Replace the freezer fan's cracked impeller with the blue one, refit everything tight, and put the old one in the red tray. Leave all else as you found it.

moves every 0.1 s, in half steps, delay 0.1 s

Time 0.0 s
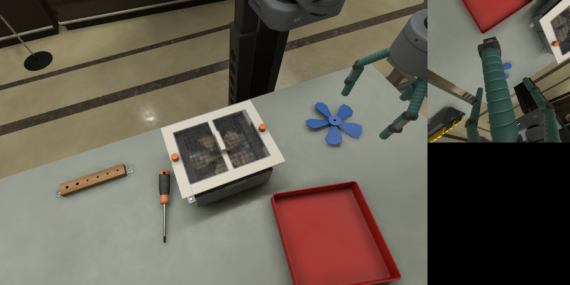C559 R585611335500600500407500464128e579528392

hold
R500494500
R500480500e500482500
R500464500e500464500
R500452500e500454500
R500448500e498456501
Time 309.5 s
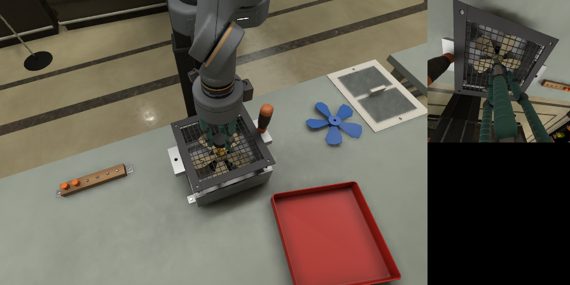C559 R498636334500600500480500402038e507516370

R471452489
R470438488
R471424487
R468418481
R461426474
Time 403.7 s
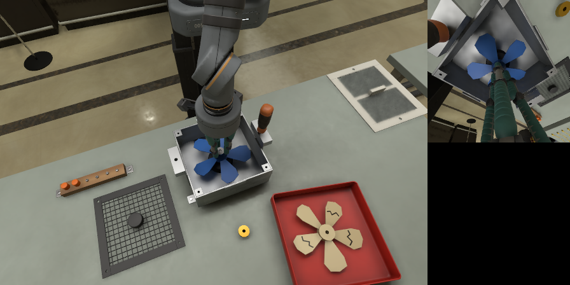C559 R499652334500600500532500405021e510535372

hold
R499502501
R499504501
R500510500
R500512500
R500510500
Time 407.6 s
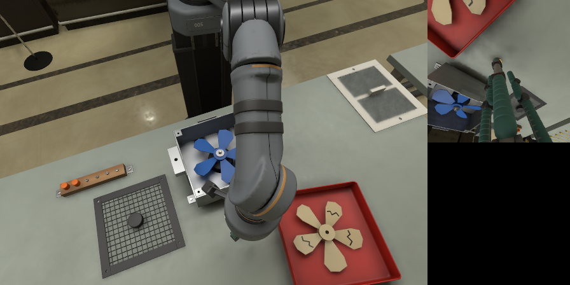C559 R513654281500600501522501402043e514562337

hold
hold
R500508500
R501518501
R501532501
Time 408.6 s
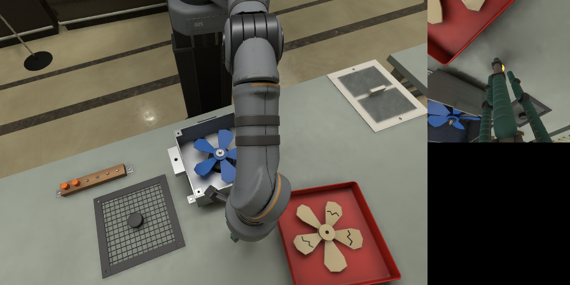C559 R513666282500600500522500402043e514570336

R500518500
R500510500
R500506500
hold
hold
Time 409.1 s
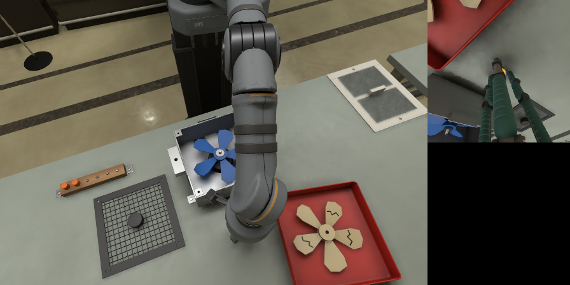C559 R513670282500600500522500402043e514572336

hold
R500500500500500500477
hold
hold
hold
hold
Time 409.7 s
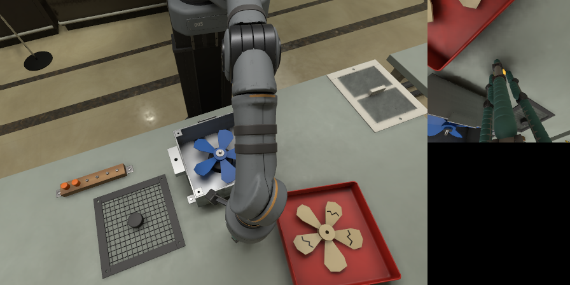C559 R513670282500600500522500402028e514572336

hold
hold
hold
R500498500500500500490
hold
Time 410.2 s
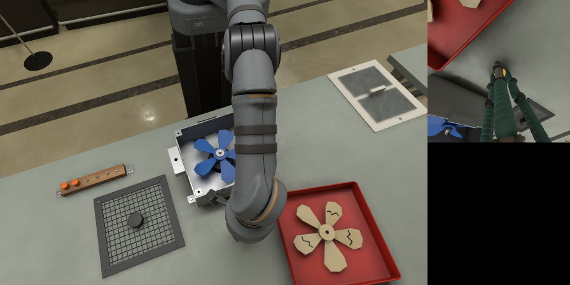C559 R513670282500600500522500402027e514572336

R500500500
hold
hold
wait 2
R500490500
R500478500
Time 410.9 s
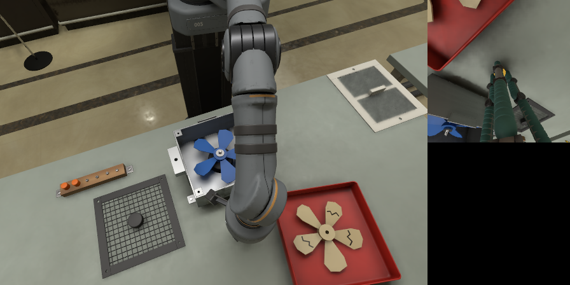C559 R513669282500600500522500402027e514572336

R499454504500498500500e503468508
R497428509e505450515
R496404516500496500500
R495392523501494501500
R491396538503490500500
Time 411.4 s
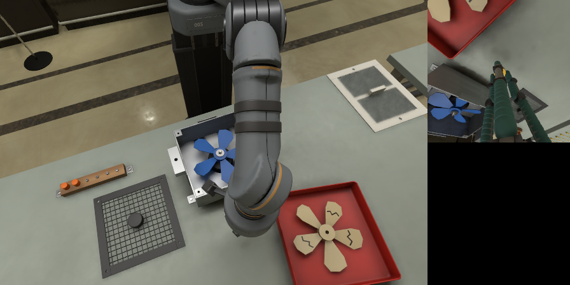C559 R512652284500600499524499403027e515556341

R486406553503486500500
R479432574503482500500
R475456595501476501500e503432578
R470480610501472501500
R469494617503470503500
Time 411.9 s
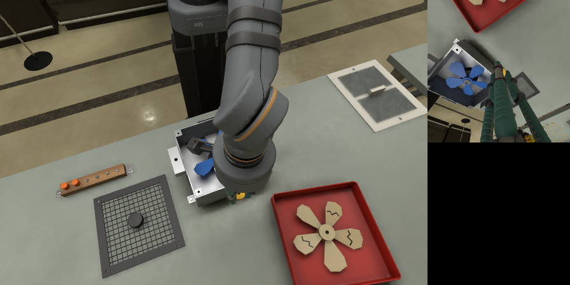C559 R507633302500600498540498408027e515535360

R467504615504470501500
R469510611503472500500
R472526595503476500500
R480540575503480500500
R490544543504488501500
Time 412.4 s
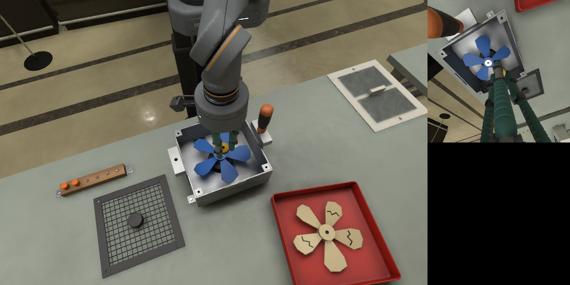C559 R500637330501600499561499421027e512526376

R495538517
R499522504501498501500
hold
hold
hold
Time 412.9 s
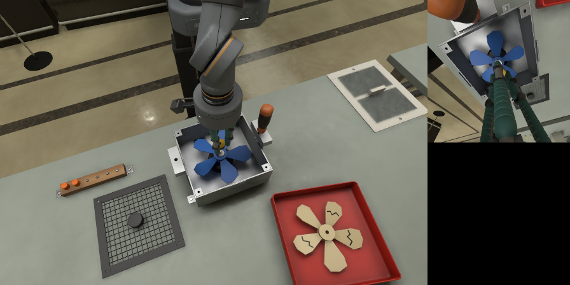C559 R499643334500600500564500423027e511528375

hold
R500508500500498500500
R500516500500494500500
R500526500499490499500
R501528499499490499500e496520496
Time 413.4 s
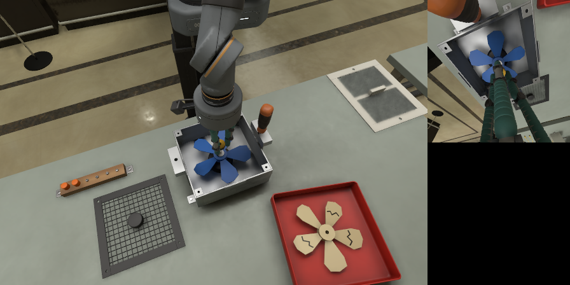C559 R499645334500600500567500425027e511530374

R500522500500494500500e498518496
R500512500e501510501
R500506500e501502501
hold
hold
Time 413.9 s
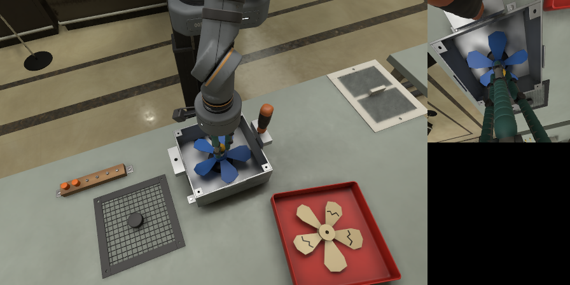C559 R499650334500600500569500428027e510533373

hold
R500502500
R500506500
R500510500
R500512500
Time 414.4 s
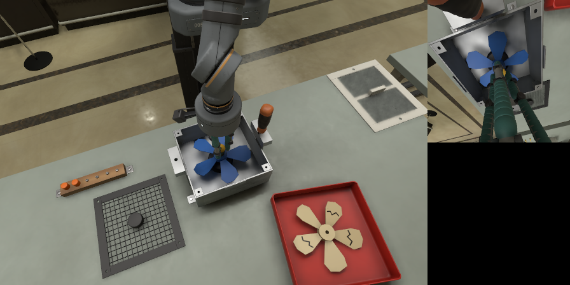C559 R499651334500600500569500428027e510533372

R500510500
R500506500
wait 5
R501498501
hold
hold
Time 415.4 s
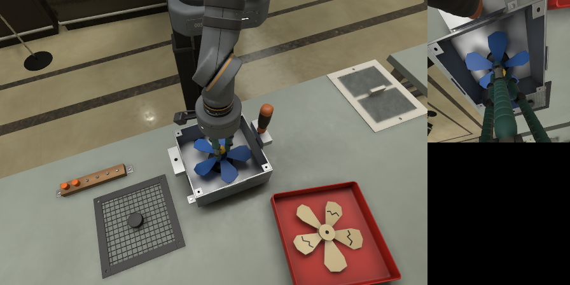C559 R499653334500600500569500428027e510534372

R501498501500548500506
R501498501500596500500
R501498501500616500500
R501498501500618500500e502506507
R500498500500620500500
